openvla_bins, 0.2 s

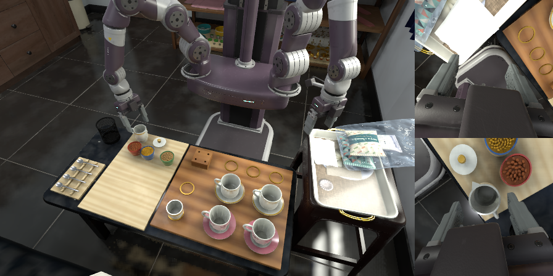R -298 -60 1051, 23 80 55, -66 55 -51, 74. L 385 -40 854, 1 69 73, -93 27 -24, 78. Base. Camera 822, -1 -69 -73

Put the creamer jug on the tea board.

128 136 135 130 129 127 201 128 128 128 128 128 128 212 128 128 128
